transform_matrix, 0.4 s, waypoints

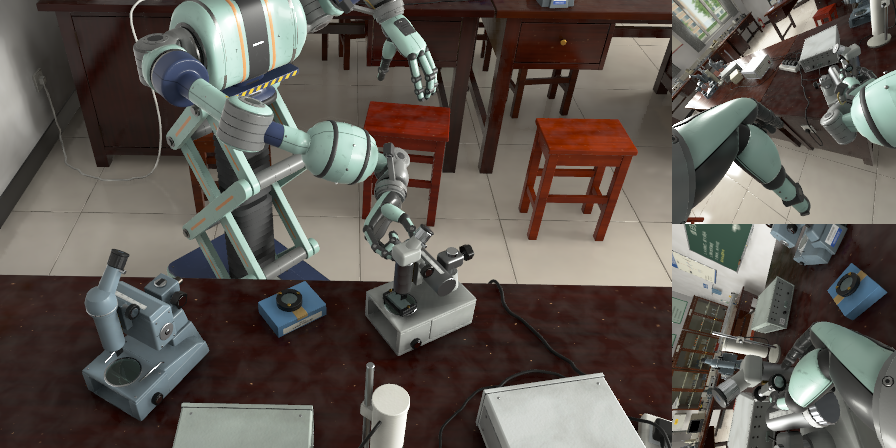R 746 -171 169, 97 -25 -1, -23 -88 -42, 21, tips 15 22 124, 15 72 125, 7 44 74, -10 40 66. L 516 69 328, 0 0 -100, -100 0 0, 96, tips 15 12 123, 21 -106 124, 4 -106 125, -13 -107 122. Camera 1317 -900 975, -55 54 -63, 69 72 1
right matrix: -0.102 -0.231 0.967 0.746 -0.411 -0.876 -0.253 -0.171 0.906 -0.423 -0.005 0.169; gripper: 0.021; thumb: 0.015 0.022 0.124; index: 0.015 0.072 0.125; middle: 0.007 0.044 0.074; ring: -0.010 0.040 0.066
left matrix: 0.000 -1.000 -0.001 0.516 -1.000 0.000 0.002 0.069 -0.002 0.001 -1.000 0.328; gripper: 0.096; thumb: 0.015 0.012 0.123; index: 0.021 -0.106 0.124; middle: 0.004 -0.106 0.125; ring: -0.013 -0.107 0.122

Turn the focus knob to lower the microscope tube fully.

right matrix: -0.103 -0.231 0.967 0.681 -0.411 -0.876 -0.253 -0.154 0.906 -0.424 -0.005 0.181; gripper: 0.042; thumb: 0.015 0.008 0.124; index: 0.015 0.085 0.125
left matrix: 0.000 -1.000 0.000 0.515 -1.000 0.000 0.002 0.069 -0.002 0.000 -1.000 0.328
